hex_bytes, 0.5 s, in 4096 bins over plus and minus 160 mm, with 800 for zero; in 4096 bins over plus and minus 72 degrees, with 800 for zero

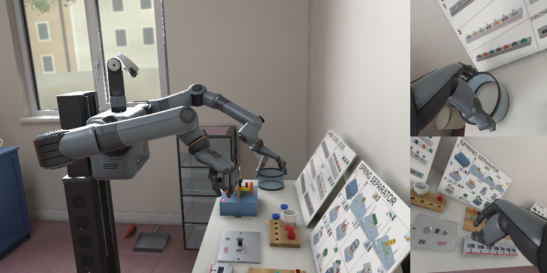R 34 361 882, 0 100 -1, 86 -1 -51, 4, tips 17 32 124, 25 61 125, 6 44 75, -13 40 67. L 279 507 1443, 0 100 0, -98 0 -20, 96, tips 18 18 119, 30 -111 120, 6 -113 122, -18 -107 121. Base. Camera 573, -1 22 98, 100 5 0

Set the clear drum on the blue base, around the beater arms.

800800800800800800F6E80080080080080080080080080080080080091A9563647FB8017F1000800800800800800800800800800800800800800800800
